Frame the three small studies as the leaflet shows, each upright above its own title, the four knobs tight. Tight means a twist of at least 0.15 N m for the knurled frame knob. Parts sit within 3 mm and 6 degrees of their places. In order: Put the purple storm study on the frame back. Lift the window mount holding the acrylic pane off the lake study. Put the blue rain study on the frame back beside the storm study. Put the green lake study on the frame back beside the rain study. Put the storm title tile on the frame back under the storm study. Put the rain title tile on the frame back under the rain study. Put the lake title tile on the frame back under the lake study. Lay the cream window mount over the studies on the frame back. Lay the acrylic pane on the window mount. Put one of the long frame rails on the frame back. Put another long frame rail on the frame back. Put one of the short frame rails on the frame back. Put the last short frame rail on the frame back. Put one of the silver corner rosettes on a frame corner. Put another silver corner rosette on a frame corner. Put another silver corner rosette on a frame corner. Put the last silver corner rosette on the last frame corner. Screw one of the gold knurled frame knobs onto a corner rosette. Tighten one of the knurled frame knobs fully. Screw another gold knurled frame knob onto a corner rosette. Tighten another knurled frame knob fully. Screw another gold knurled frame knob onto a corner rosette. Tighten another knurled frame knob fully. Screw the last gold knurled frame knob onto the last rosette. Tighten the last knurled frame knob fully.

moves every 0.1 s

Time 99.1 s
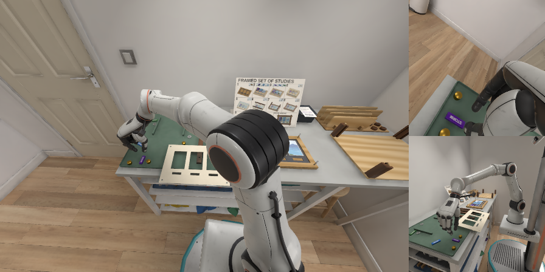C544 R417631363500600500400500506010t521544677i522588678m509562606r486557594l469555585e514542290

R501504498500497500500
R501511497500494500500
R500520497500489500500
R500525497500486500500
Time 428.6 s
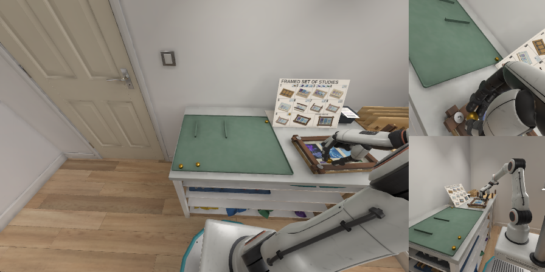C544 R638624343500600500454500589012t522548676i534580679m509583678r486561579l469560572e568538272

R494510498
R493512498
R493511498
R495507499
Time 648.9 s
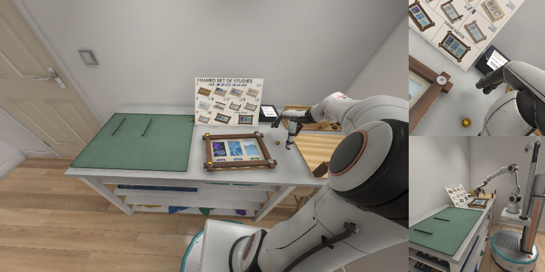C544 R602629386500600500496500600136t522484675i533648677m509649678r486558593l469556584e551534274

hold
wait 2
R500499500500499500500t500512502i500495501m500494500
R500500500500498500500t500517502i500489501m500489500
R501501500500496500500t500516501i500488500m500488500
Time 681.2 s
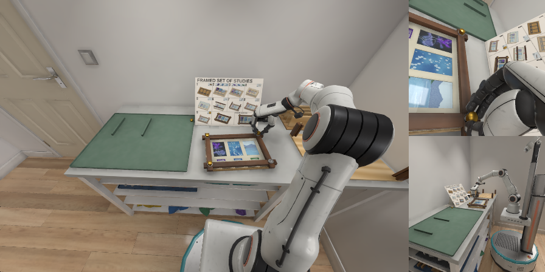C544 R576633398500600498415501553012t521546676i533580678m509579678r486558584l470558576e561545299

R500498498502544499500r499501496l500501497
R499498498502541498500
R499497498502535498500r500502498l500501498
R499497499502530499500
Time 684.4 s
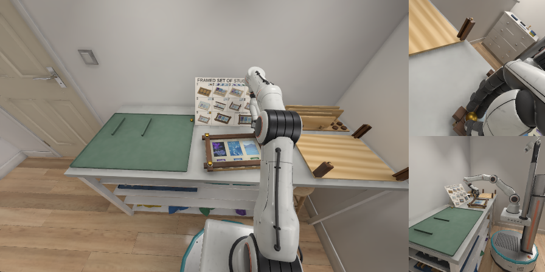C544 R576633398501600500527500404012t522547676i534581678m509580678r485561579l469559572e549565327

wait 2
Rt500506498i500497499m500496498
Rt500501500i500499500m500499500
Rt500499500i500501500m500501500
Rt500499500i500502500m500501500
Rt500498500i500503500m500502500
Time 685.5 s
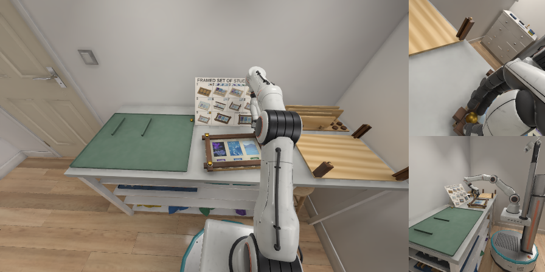C544 R577633398500600500527500404027t521540677i534589678m509589678r486559583l469557575e549565327

Rt500502500m500501500l501498507
Rt500502500r500500506l501500505
R500500500r500500503l500501504
R500500500500494500500r500500503l501500503
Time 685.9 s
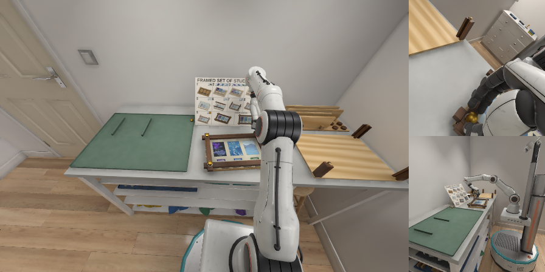C544 R577633398500600500527500404026t522542677i534590678m509590678r486557591l469556582e549565327

R500499499500481500500
R499498499500469501500r500500502
R499498500500463501500l500500501
R500499500500459500500
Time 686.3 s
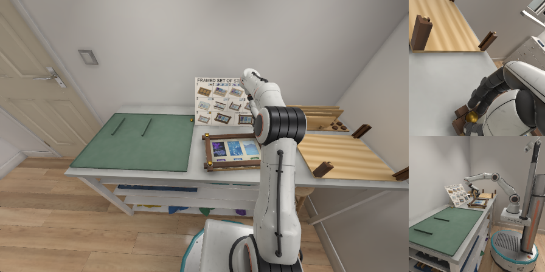C544 R576633398499600499562500422026t522542677i534590678m509590678r486557594l470555584e545557320

R500498499501456499500
R499497499501453500500
R499497499501452500500
R499498499501452500500
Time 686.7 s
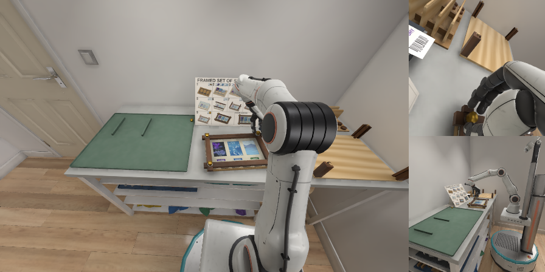C544 R577633399500600499598500479026t522542677i534590678m509590678r486557594l470555585e541543302

R499498498501452500500
R500498498501453500500
R500498498501455501500
R500499498501457501500
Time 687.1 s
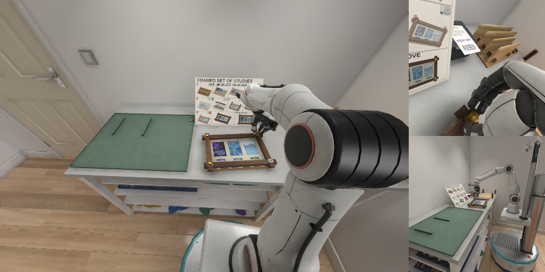C544 R576633399500600498588501548026t522542677i534590678m509590678r486557594l470555585e542535283

R500498498502464501500
R501498498502472501500
R501498498502477501500
R501499498502479501500
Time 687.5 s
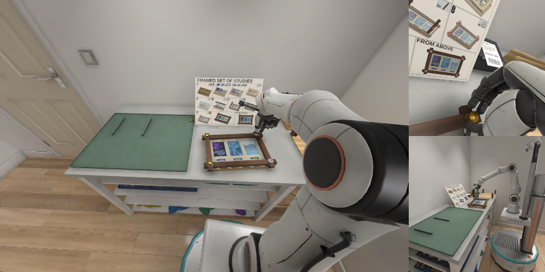C544 R576633398500600499557501582026t522542677i534590678m509590678r486557594l470555585e543534275

R502499499501480501500
R502499499501480500500
R501499499501480500500
R501499498501480501500
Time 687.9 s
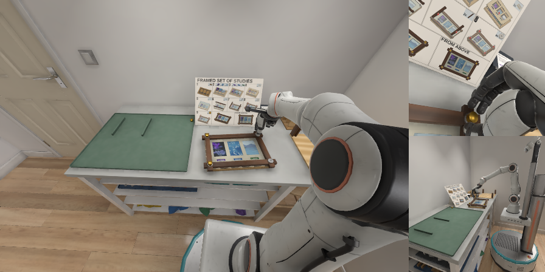C544 R576633398501600499530500596026t522542677i534590678m509590678r486557594l470555585e544533273

R502499499500481501500
R502499499500481501500
R500500499500480501500
R501500499500478502500
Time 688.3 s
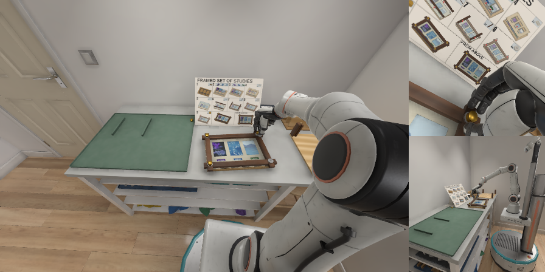C544 R576633398501600499500501600026t522542677i534590678m509590678r486557594l470555585e547534276

R501500499500476502500
R501499500501475502500
R500499500501474501500
R501500499500470501500
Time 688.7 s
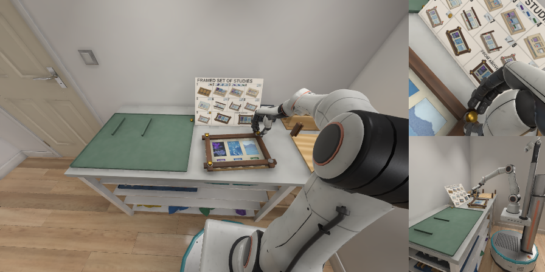C544 R576633399501600501463500593026t522542677i534590678m509590678r486557594l470555585e551536282

R500501499499464502500
R501500499499460502500
R501500499499457501500
R501500499498454501500
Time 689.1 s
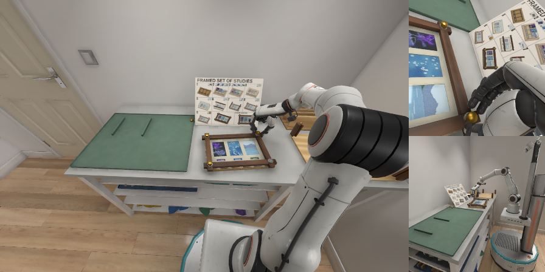C544 R576633399501600501423500563026t522542677i534590678m509590678r486557594l470555585e560543296

R501501499498454501500
R500501499498456501500
R500500499497461501500
R500500500497476501500
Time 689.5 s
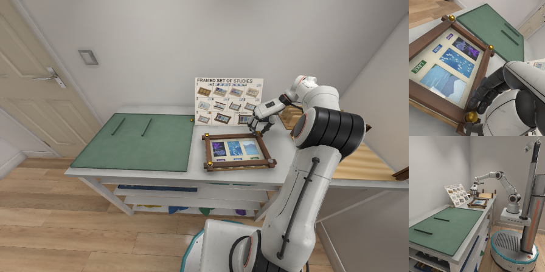C544 R576633398501600502400501494026t522542677i534590678m509590678r486557594l470555585e565555312

hold
hold
hold
R499500499499500500500t500503500i500498500m500497500
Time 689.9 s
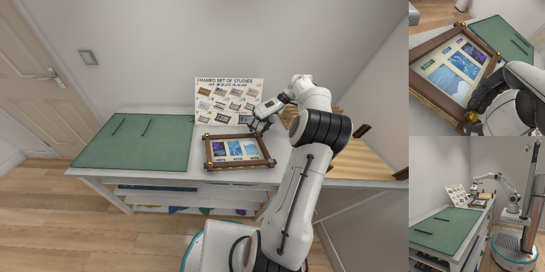C544 R576633399500600500401500487026t521542677i534590678m509590678r486557594l470555585e566558315

Rt500505500i500496500m500495500
Rt500505500i500496500m500495500
Rt500505500i500496500m500495500
Rt500499500i500496500m500495500
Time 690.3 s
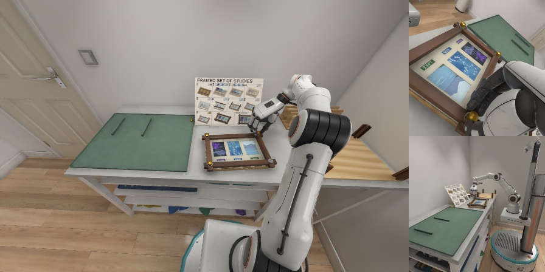C544 R576633399500600500401500487018t522546677i534586678m509585678r486557594l470555585e566558315

R500499499i500495500m500495500
Ri500495500m500500499
Ri500495500
Rt500506499i499499499m500497499r500500499l501500499
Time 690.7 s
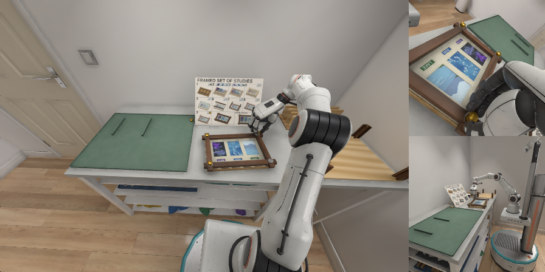C544 R576633399500600500401500487016t521545677i534581679m509583678r486557594l470555585e566558315

Rt500510498i499498499m500494499r500500496l501501496
R500499499500503500500t500508498m500495499
R500499499500517500500t501508498i499496498m500495498r500500496l501501496
R500499499501533499500r500500496l501501496
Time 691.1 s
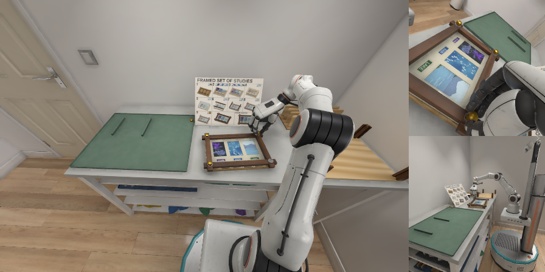C544 R576633398500600499400500497013t521547677i534581678m509582678r486557590l470556581e566556313

R500498498501543499500t501509498m500494498r500500496
R500498498502547500500t501510497i499495498r500501496l500501497
R500498498502547500500t501511497i499495499m499493497r500501496l500501497
R500498498502545499500r500501496l500501497
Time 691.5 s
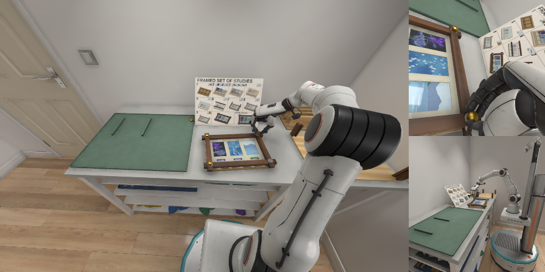C544 R576633399499600498420501560012t521547677i534581677m509582678r486558585l470558576e560543297

R500498498502543499500r500501496l500501497
R500498499502539498500l500501497
R500498499502533498500r499502498
R500498499502527498500
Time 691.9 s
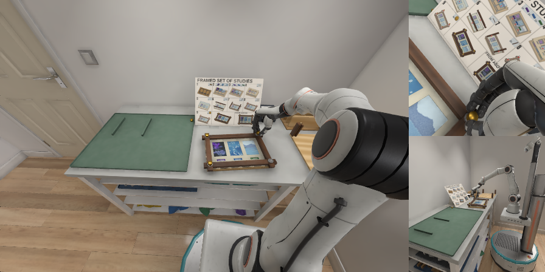C544 R576634399499600498461501592012t521547677i534581678m508581678r486559581l469559573e552536283

R500498499502526498500
R500498499501526498500r500501499
R500498499501523499500
R500498499501520499500
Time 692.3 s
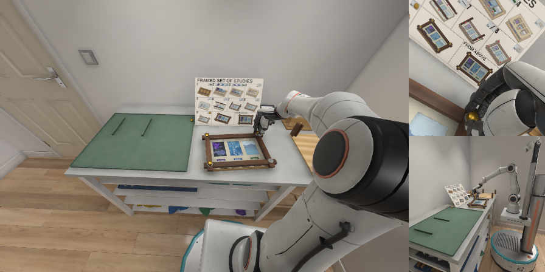C544 R577634398499600500503500600012t521547677i534581678m508581678r486561580l469559572e547534276

R499498499500519498500
R499497499500519498500
R499498499500519499500
R499498500500520499500
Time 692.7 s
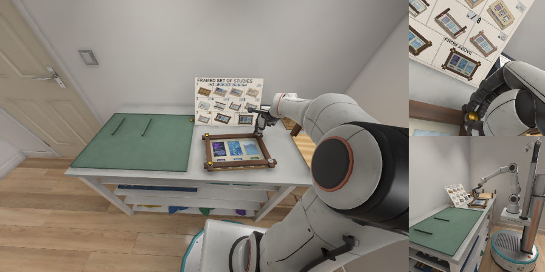C544 R576634398500600500528500596012t521548676i534581678m508581678r486561580l469559572e544533273

R499498500500520499500
R500497499500521499500
R500498500500521499500
R499498500500521499500
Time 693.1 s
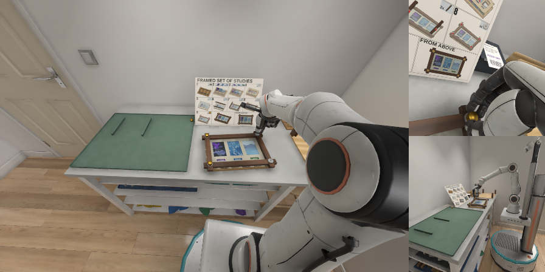C544 R577634398499600500559500581012t521547677i534581678m508581678r486561580l469559572e543533274

R499498500499525499500
R500498500499534499500
R500497500499542499500
R500498500499546499500
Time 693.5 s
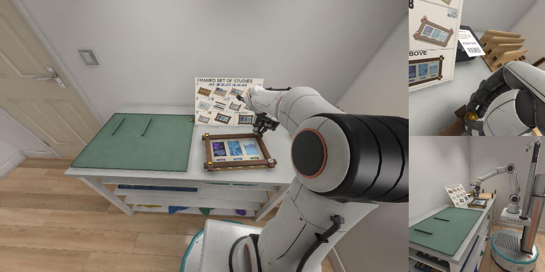C544 R577634398499600501590500543012t521547677i534581678m508581678r486561580l469559572e542535283

R500498500499547499500
R500498500499548499500
R500498500499548500500
R500499500499548500500t502511497i499497499m500493496
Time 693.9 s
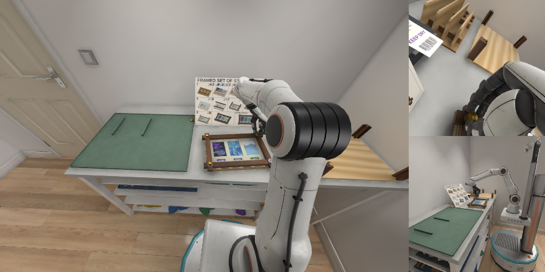C544 R577633398500600502596500473012t520547677i534581678m508581678r486561580l469559572e541543302

R501499499498547500500
R500500499498546501500
R500500499499543501500
R500501499499538501500
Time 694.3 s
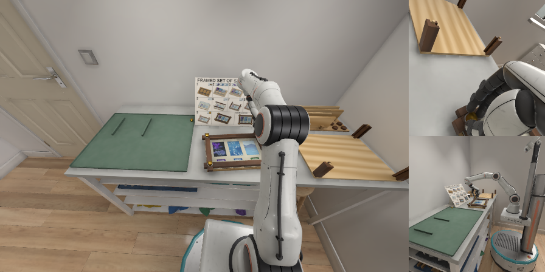C544 R577633398501600501558500418011t521548676i533581678m508580677r486561580l469559572e545557320

R500501499499535501500
R500502499500523502500
R500502499500509502500t501507498i500499499m500495498l500500501
R500502499r500500501
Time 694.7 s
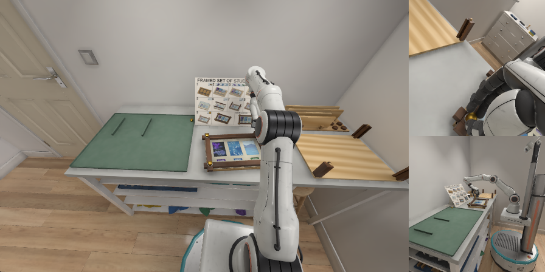C544 R577633398501600500527500404010t521548676i533580678m509580677r486561580l469559572e549565327

Rt501504499i500500499m500496499r500500502l501499502
Ri500499500m500497499r500499502l501499502
Rt500502499i500499500m500499499r500499500l500500501
Rt500501500i500500501m500501500r500500498l499501499
Rt500499500i500501500r500501498
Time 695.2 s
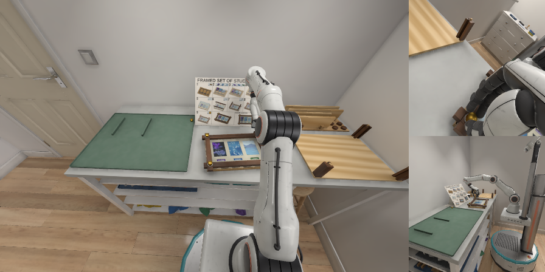C544 R577633398501600500527500404013t521547676i534581678m509581677r486560581l468559573e549566327

Rt500499500i500502500m500502500
Rt500498500i500503500m500503500
Rt500496500i500506500m500506500l501500500
Rt501495500i500506500m500508501r500498506l500500503
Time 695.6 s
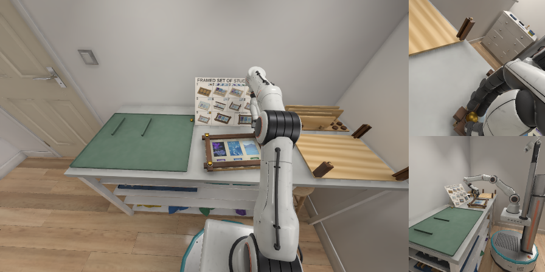C544 R577633398500600500527500404021t521543677i534586678m509586677r486560580l468559573e549566327

Rt501497500i500505500l502497507
Rt501500500r500496507l501498504
Rr500497505l501498506
R500499499500488500500t500501500i500501500r500498504l501499506
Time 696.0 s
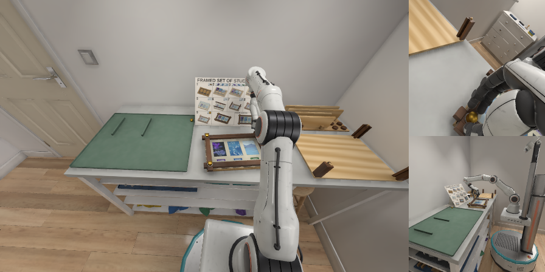C544 R577633398500600500529500404026t522542676i534589678m509590677r486556589l469556581e549566327

R500499499500474500500r500500503l501498504
R499498499501466500500r500500502l501500502
R500498499501461500500r500501502l500500501
R499498500500457500500
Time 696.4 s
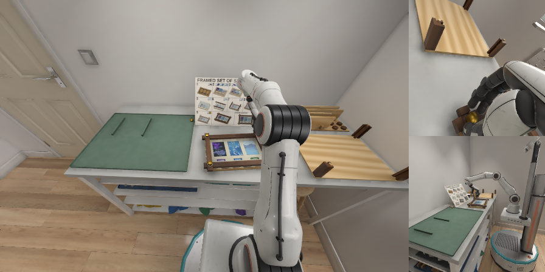C544 R577634398500600500573500432026t522542676i534590678m509590677r486556592l470556584e544555318

R499497500500454500500r500501502
R499497499500452500500
R500497499501451500500
R500498499501452500500
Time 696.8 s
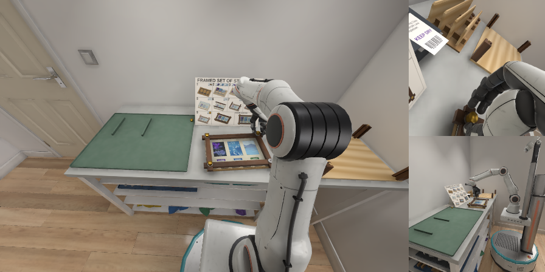C544 R577633399500600499600500497026t522542676i534590678m509590677r486557594l470556584e541542299

R500498498501453500500
R499498498501454501500
R499498498502456501500
R500498498502459501500
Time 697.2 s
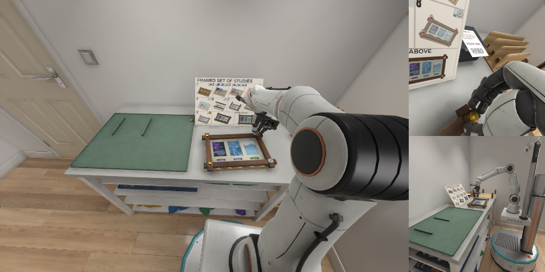C544 R576634399500600498580501560026t522542676i534590678m509590677r486557594l470556584e542535281

R501498498502467501500
R501498499502475500500
R501498499501479500500
R501498499501480501500
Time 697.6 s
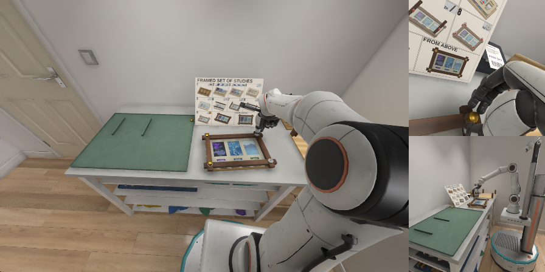C544 R576633399501600499551501586026t521542676i534590678m509590677r486557594l470556584e543533274

R501499498501479501500
R502499498501479501500
R502499499501480501500
R502499500501481501500
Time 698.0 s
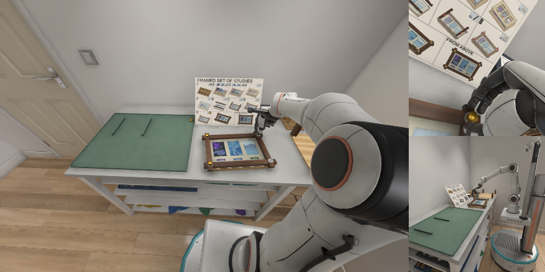C544 R576633398501600499522501597026t522542676i534590678m509590677r486557594l470556584e545533273

R501499499501481501500
R501499499500480501500
R501499499500479501500
R501499500500477501500
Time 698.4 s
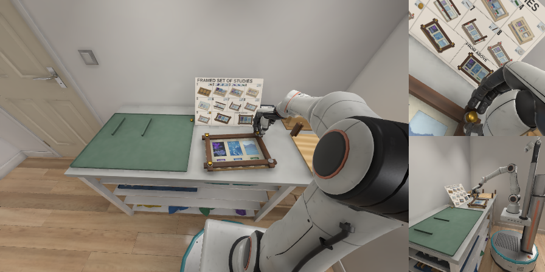C544 R576633398501600499491501600026t521542676i534590678m509590677r486557594l470556584e547534276

R501500499500475501500
R501500499500474502500
R500499500500473502500
R501499500500467501500
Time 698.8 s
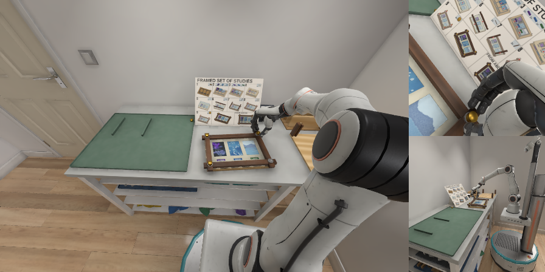C544 R576633399501600500453501588026t522542676i534590678m509590677r486557594l470556584e552536283

R501500499500461501500
R501500499499458502500
R500500500499456502500
R501500500499454501500
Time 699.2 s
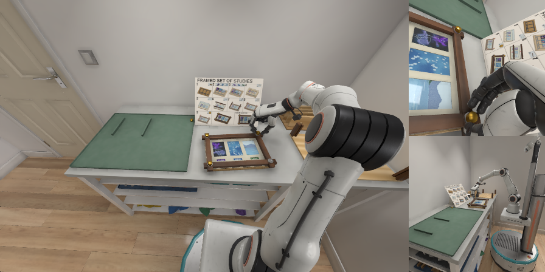C544 R576633399501600502409500542026t522542676i534590678m509590677r486557594l470556584e561544298

R501500499498455501500
R500500499497456501500
R500500500497467501500
R500500500498485501500
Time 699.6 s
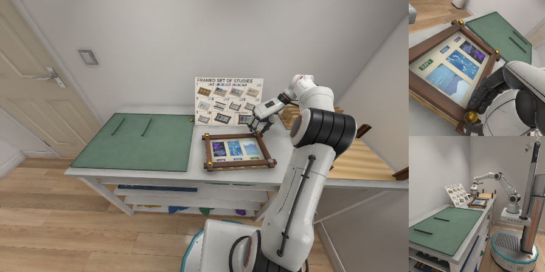C544 R577633398500600501401501488026t521542676i534590678m509590677r486557594l470556584e566556313

R499500499498496501500
hold
R500500500
hold
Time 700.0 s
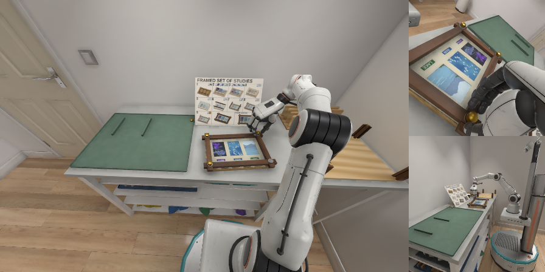C544 R576633399500600500401500487026t521542676i534590678m509590677r486557594l470556584e566558315

Rt500505500i500496500m500496500
hold
Ri500496500m500496500
Rt500501500i500496500m500496500
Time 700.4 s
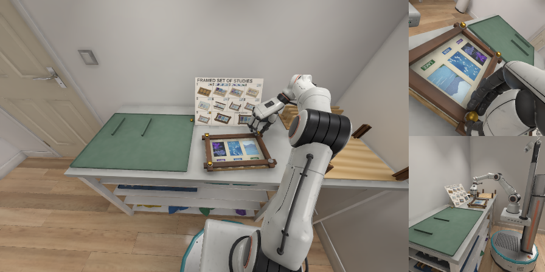C544 R576633398500600500401500487018t522546677i534586678m509586677r486557594l470556584e566558316

Rt500499500i500496500m500496500
Ri500496500m500496500
Ri500496500m500496500
Ri500498500m500501500
Rt500505499m500499499r499500499
Rt500509498i499498499m500497499r499501496l501501497
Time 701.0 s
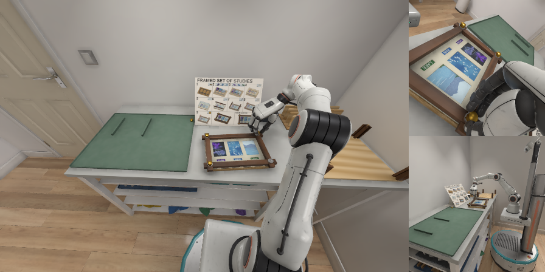C544 R576633398500600500401500487015t521546677i534582678m509583678r486557593l470556584e566558316

Rm500497499r500500496l501501496
Rt501508498i499496498m500496498r500500496
R500499499500510499500m500496498r500500496l501501497
R500499499500526499500i499496499r500500496l501501497
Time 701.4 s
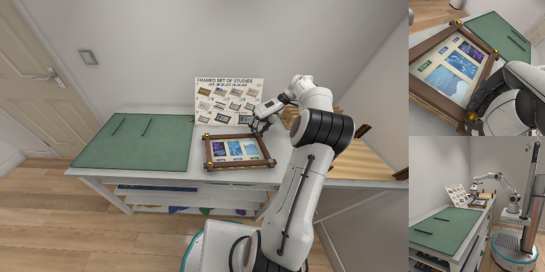C544 R576633398500600499400500498013t521548676i534581677m509583677r486557588l470557579e566557314

R500498499501538500500t501508498i499496499m500496499r500501496l500501497
R500498499502545500500t501509498i499495499m500495499r500501496l500501497
R500498499502548499500t501511497m500494498r500501496l500501497
R500498499502546499500r500501496l500501497
